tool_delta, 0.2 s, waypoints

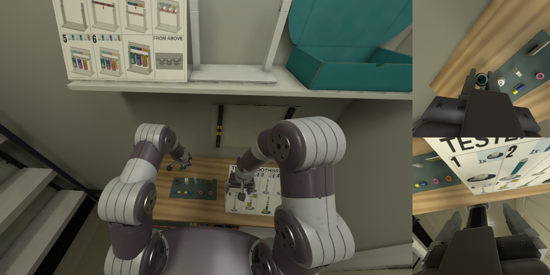R 152 645 293, 0 100 0, 100 0 -5, 94. L -124 727 509, 5 92 39, 48 33 -82, 25. Base. Camera 1739, 0 70 71, 100 0 0

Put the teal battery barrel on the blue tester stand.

R500500500500500500500 L553513499500507506475 B500500500
